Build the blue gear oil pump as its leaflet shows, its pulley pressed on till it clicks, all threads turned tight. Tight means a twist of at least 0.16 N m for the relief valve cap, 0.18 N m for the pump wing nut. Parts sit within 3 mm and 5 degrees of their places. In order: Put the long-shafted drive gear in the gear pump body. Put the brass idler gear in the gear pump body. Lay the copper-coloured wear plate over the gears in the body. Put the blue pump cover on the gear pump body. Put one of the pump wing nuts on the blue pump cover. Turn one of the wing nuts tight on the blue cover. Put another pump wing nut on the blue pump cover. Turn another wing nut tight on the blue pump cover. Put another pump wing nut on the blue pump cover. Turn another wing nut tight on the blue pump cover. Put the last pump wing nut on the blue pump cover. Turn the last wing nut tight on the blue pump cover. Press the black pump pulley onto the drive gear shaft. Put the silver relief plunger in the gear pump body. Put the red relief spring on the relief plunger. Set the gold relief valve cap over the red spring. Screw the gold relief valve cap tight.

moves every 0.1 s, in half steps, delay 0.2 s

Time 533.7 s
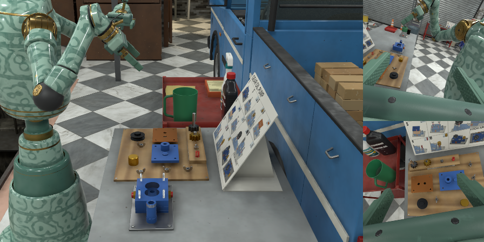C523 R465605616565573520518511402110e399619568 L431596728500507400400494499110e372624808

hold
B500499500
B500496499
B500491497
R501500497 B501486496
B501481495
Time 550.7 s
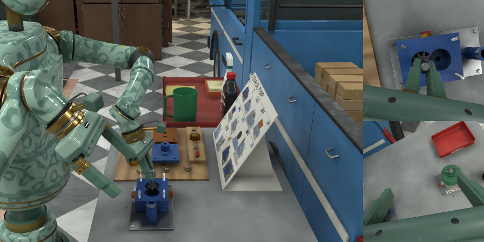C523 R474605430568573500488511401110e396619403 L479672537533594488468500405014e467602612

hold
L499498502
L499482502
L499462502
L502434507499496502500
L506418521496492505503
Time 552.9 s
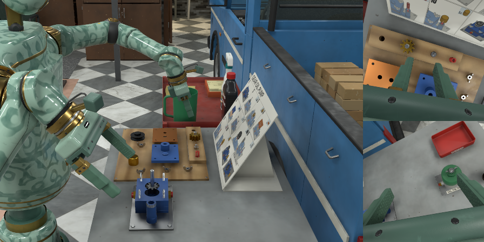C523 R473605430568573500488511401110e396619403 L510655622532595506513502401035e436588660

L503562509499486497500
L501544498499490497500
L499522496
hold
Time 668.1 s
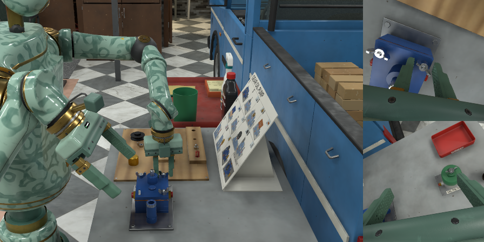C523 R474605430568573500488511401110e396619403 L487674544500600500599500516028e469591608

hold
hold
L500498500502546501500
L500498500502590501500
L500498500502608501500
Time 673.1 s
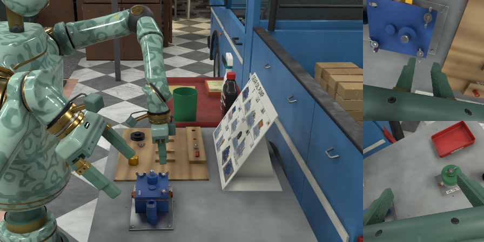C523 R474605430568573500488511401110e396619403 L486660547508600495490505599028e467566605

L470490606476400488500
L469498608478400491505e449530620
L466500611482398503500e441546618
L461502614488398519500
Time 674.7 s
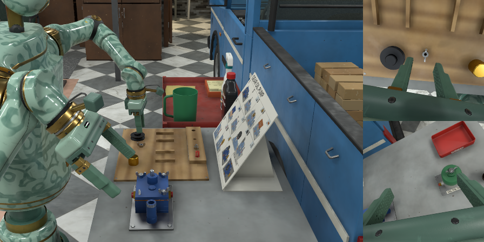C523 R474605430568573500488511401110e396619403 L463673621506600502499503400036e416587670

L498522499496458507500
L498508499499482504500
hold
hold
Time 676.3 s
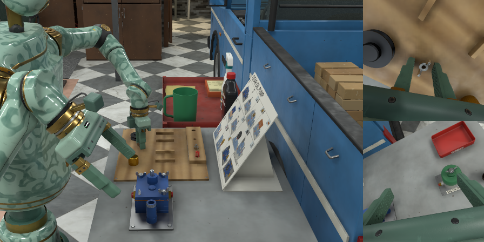C523 R473605430568573500488511401110e396619403 L463688621500600500539500408031e423594666

hold
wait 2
L500482500
L500460500
L500432500501496496500
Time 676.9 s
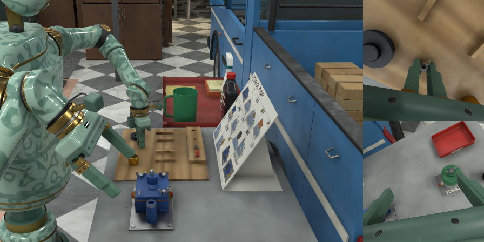C523 R474605430568573500488511401110e396619403 L463688621500600500539500408013e424594666

L500410500502492494500e468464515
L500390494501488496500
L501384477500484500500
L505404441499482504500
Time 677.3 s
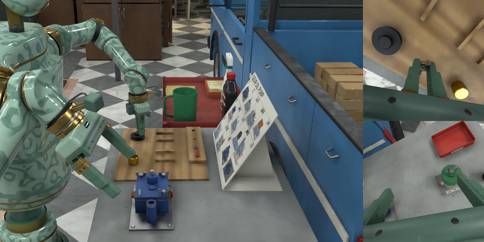C523 R473605430568573500488511401110e396619403 L463672621503600501543499410013e418589669

L506434403498482508500
L510466379498484506500
L511488369497484501500e616492434
L510498366497482495500e614500421
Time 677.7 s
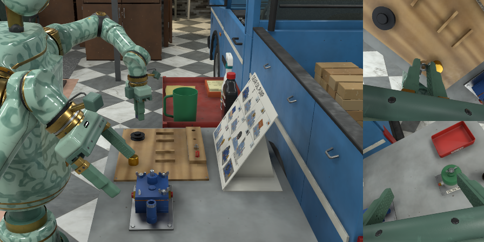C523 R473605430568573499488511401110e396619403 L464654606501600501554500416013e424583666

L510500365495482488500e604508414
L513500363489484482500e588518411
L515500362483484475500e574522406
L515500362477484474500e563528409
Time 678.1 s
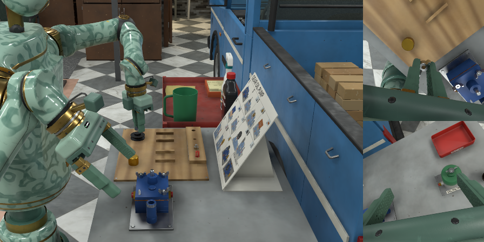C523 R474605430568573499488511401110e396619403 L466653578506600500564496423013e448583650

L516498360474484475500
L511498361480484489500
L508500364487484506500
L506512372497484516500
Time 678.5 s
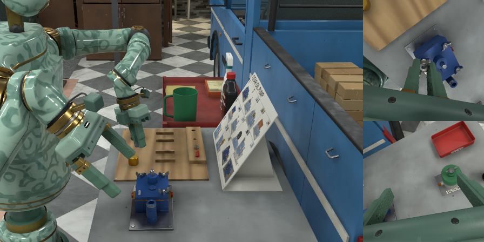C523 R474605430568573499488511401110e396619403 L470653549523597487570475434013e462588629

L503526385504484520500
L499544418510484522500
L496560453512484521500
L498556480513486517500
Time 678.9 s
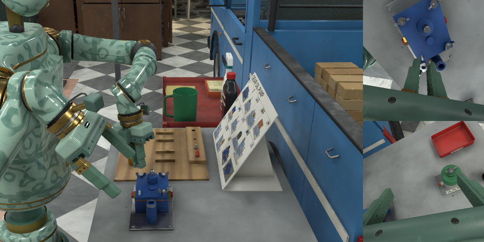C523 R474605430568573499488511401110e396618403 L471657524511599490581485443013e470594603

L499542496511488512500
L498522499
hold
hold
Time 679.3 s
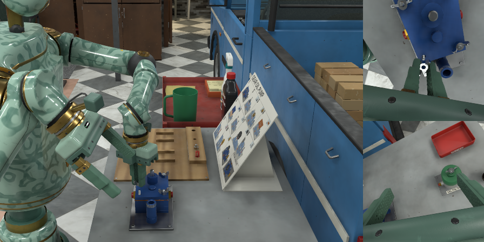C523 R474605430568573500488511401110e396619403 L470667520500600500587500450013e469600591

hold
hold
L499504502502500501500
L501508503
L501510503
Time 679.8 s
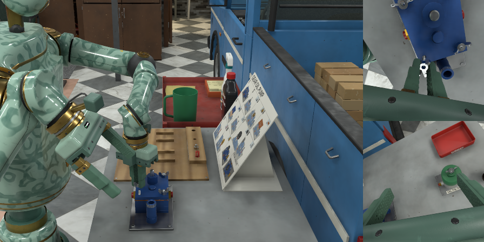C523 R474605430568573500488511401110e396619403 L470667520500600500587500450013e469601590

L500508500
L500508500
L500508500
L500508500
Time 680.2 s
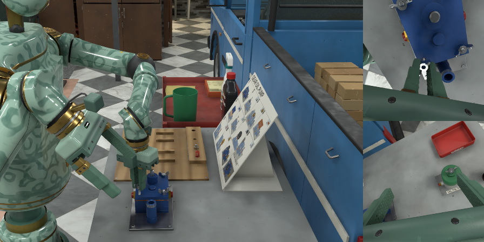C523 R474605430568573500488511401110e396619403 L470670520500600501587500450013e469602590

L499510502
L497510501
L499510502
L499508502
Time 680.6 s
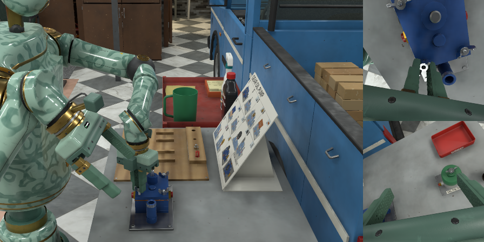C523 R474605430568573500488511401110e396619403 L470672520500600500587500450013e468603590

L499508502
hold
L499502502
hold
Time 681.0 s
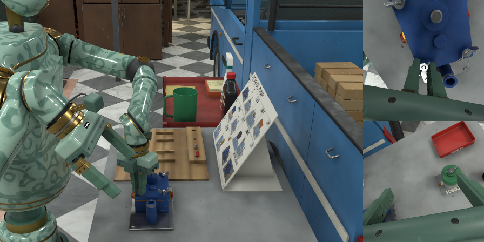C523 R474605430568573500488511401110e396619403 L470674520500600500587500450013e468604590

hold
L499500502503546499500
L499502502503592499500
L499502502502612501500
L501502503504614501500
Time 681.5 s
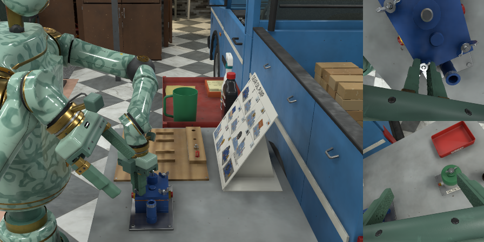C523 R474605430568573500488511401110e396619403 L470674520500600500573500432013e468604589

L501502503504614499500
L501502503503612499500
L501502503503614499500
L501502503504614499500
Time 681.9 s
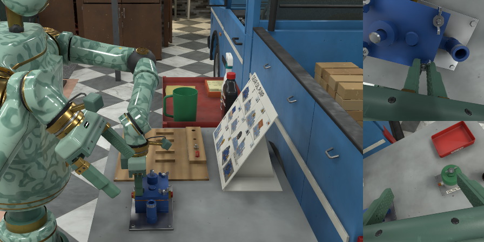C523 R473605430568573500488511401110e396619403 L470674520500600500498500400013e469597588

L502502501504614499500
L502502501504612501500
L502502501504614501500
L502502501503614499500
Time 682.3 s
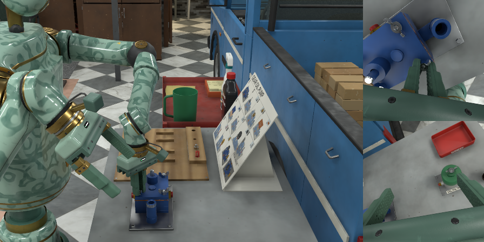C523 R473605430568573500488511401110e396619403 L470674520500600499425500434013e470591586

L502502501503614499500
L502502501503614499500
L502502501503614499500
L502502501504612499500
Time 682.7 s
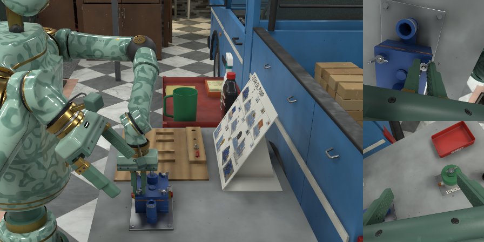C523 R473605430568573500488511401110e396619403 L470674520500600499401500512013e470586584

L500502500504612499500
L500502500504612501500
L499502502504614501500
L499502502502614501500
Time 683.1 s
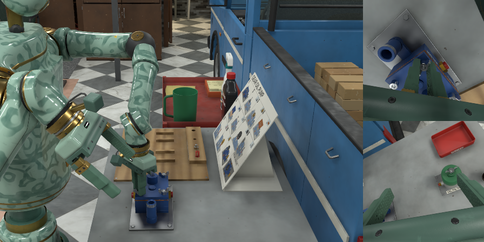C523 R473605430568573500488511401110e396619403 L470674520500600499442500582013e469582582

L499502502502614501500
L499502502504606501529
L499502504504566501500
L499500502502524501500
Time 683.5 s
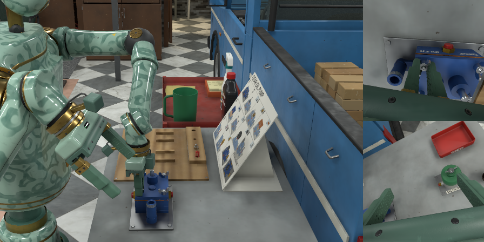C523 R473605430568573500488511401110e396619403 L470674519499600499522501598013e469579580

hold
L500498500501492498500
L500498500499454497500
L499498502498410499500
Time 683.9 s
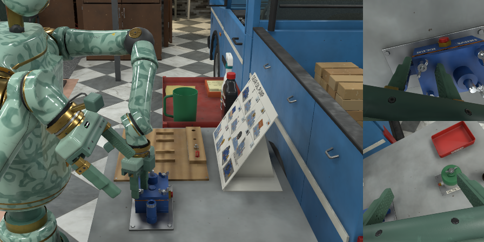C523 R474605430568573500488511401110e396619403 L470674520499600500540500592042e469579579

L499500502498388499500
L500500500498384499500
L498500499496386499500
L500500500496386499500
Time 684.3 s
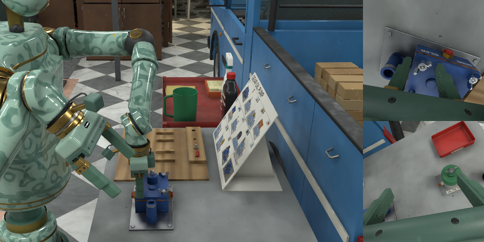C523 R474605430568573500488511401110e396619403 L470674520499600500477499597042e469580580

L497500501498386499500
L500500500498384499500
L500498500499384497500e502522513
L500500500499386497500
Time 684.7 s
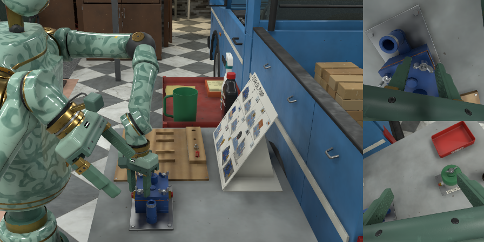C523 R474605430568573500488511401110e396619403 L470674520499600500411500547042e469583582

L498500499496386499500
L498500499496386499500
L500498500498386499500
L499500502498386499500
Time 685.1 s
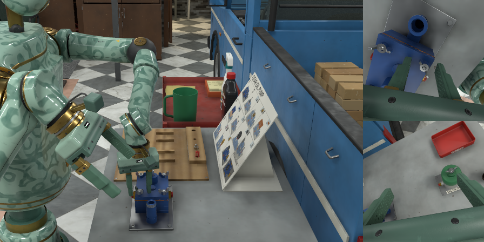C523 R474605430568573500488511401110e396619403 L471674520500600499407500464042e470588585

L498500499499384497500
L498500499499384497500
L498500499498384499500
L500498500498386499500
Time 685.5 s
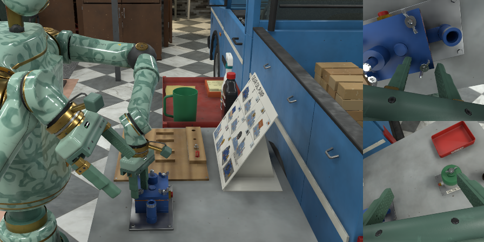C523 R474605430568573500488511401110e396619403 L471674520501600500466501406042e470593587

L499500502498386499500
L497500501499386497500
L498500499499386497500
L498500499498386499500
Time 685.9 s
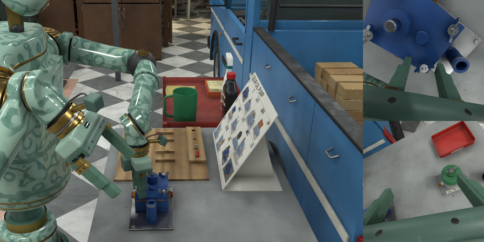C523 R474605430568573500488511401110e396619403 L471674520500600501549501413042e469598588

L500500500498386499500
L500500500498392499500
L498500499498432499500
L498498499500476500460
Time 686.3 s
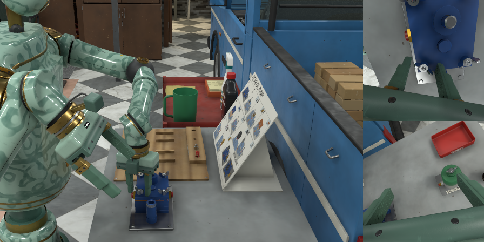C523 R474605430568573500488511401110e396619403 L471674520500600501598501478042e468605590

L498498499501498498460
L500500500500500500469
L497500501
L497500501500508500500
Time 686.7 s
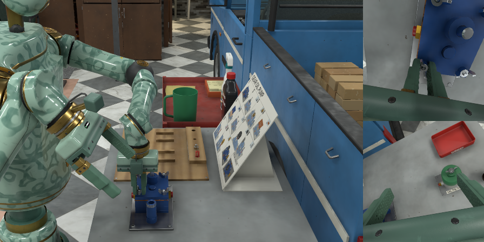C523 R474605430568573500488511401110e396619403 L471674520500600501600500498013e467608590

L497500501501548498500
L497500501500590500500
L499500502502610501500
L499500502502614501500
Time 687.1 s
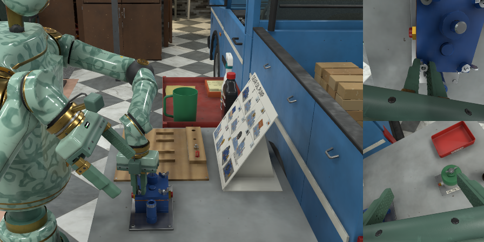C523 R474605430568573500488511401110e396619403 L471674520500600501597500476013e467607590

L499500502504612499500
L499500502504612499500
L499500502504612499500
L499500502502612501500
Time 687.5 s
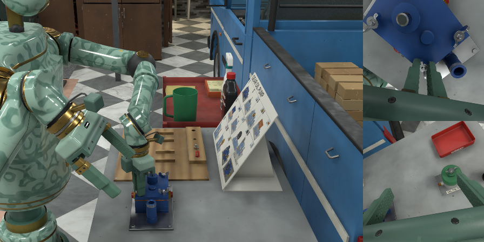C523 R474605430568573500488511401110e396619403 L471674520501600500548500412013e469600589

L499500502502612501500
L499500502504612501500
L499500504504612499500
L499500504504612499500
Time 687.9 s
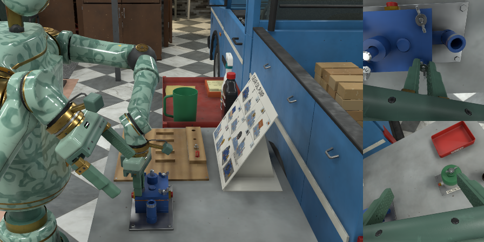C523 R474605430568573500488511401110e396619403 L471674520501600499467499406013e470594587

L501500504504612499500
L501500504504612499500
L501500504504612499500
L501500504504612499500
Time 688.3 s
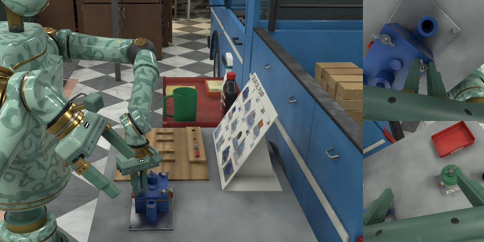C523 R473605430568573500488511401110e396619403 L470674519500600499408500461013e470588585

L501500504504612499500
L501500504504612499500
L501500504504612499500
L501500504504612499500
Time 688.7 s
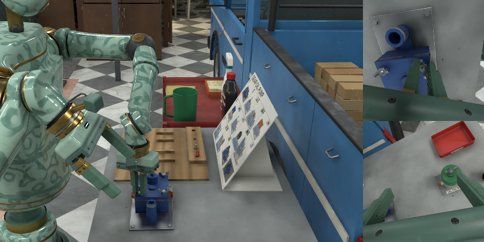C523 R473605430568573500488511401110e396619403 L470674519500600499409500542013e470584583

L501500504504610501500
L503500505504604501500
L503500505503566499500
L503500505503524499500
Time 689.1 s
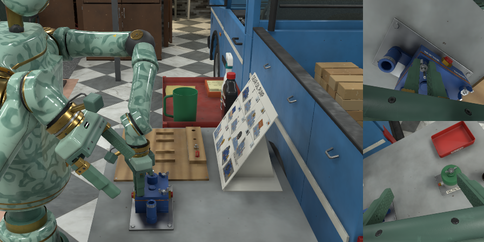C523 R473605430568573500488511401110e396619403 L470674519499600499469501595013e469581581

hold
hold
L499500502500500500500
hold
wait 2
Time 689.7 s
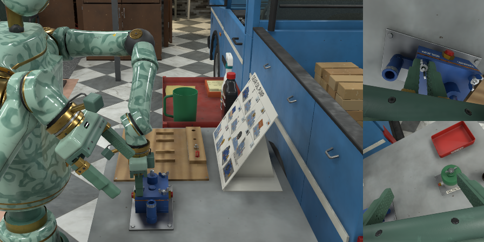C523 R474605430568573500488511401110e396619403 L470674519499600499489501599013e469580580

L500500500500500500500
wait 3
L499500502500500500529
hold
hold
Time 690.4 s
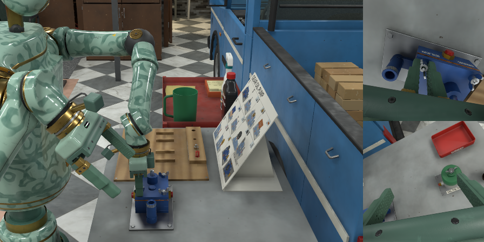C523 R474605430568573500488511401110e396619403 L470674519499600499489501599014e469580580

hold
hold
L500498500501468498500
L501500503501420498500
L501500503498390499500
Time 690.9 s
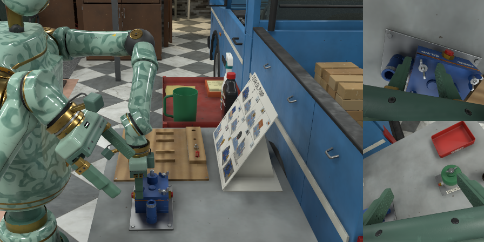C523 R474605430568573500488511401110e396619403 L470674520499600499487500599042e469580580

L502500501496384499500
L498500499498382499500
L498500499498382499500
L500498500499382497500
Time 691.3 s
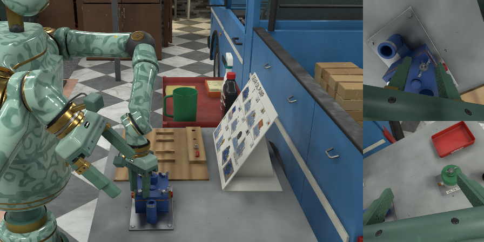C523 R474605430568573500488511401110e396619403 L471674520500600499420500561042e469582582

L499500502499382497500
L499500502496384499500
L498500499496384499500
L498500499498382499500
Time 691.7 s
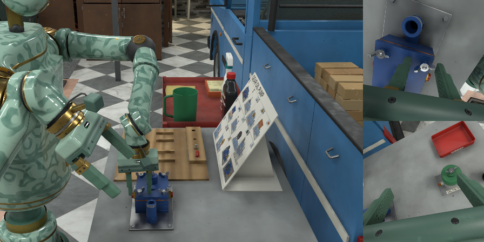C523 R474605430568573500488511401110e396619403 L471674520500600500403500478042e470586583

L500498500498382499500
L500500500499382497500
L498500499499382497500
L498500499498384499500
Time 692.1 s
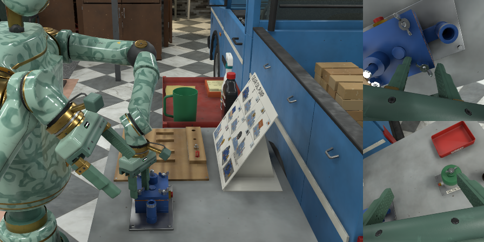C523 R474605430568573500488511401110e396619403 L471674520500600500455500411042e470590586

L497500501498384499500
L499498502499382497500
L500498500499382497500
L498500499498412499500
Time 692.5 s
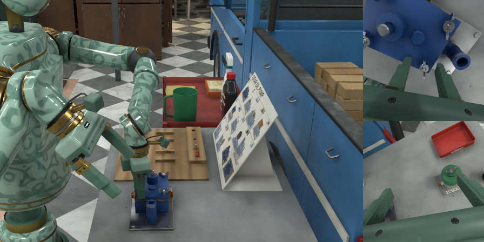C523 R474605430568573500488511401110e396619403 L470674520500600501539501408042e469596587

L498500499498460499460
L500500500500492500460
L500500500500500500460
L497500501500500500486
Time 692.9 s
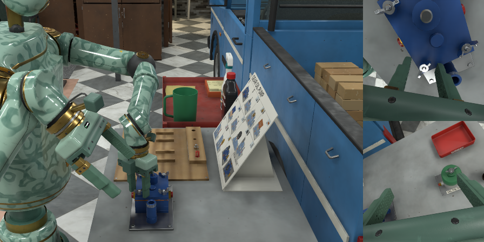C523 R474605430568573500488511401110e396619403 L470674520500600501579500439028e469600589

L497500501500502500500
L499500502500532500500
L499500502502580501500
L499500502502610501500
